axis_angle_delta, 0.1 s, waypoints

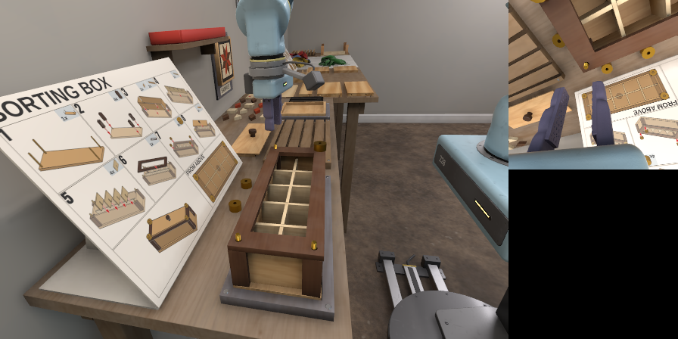R 540 57 126, -1 0 -100, 22 97 0, 29. Base. Camera 443 574 297, 23 -86 -46, -97 -22 -7

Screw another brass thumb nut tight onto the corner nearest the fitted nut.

position: 1.9 0.4 0.1; rotation: 0.01 -0.01 1.00 33.4
base: 0.0 0.0 0.0
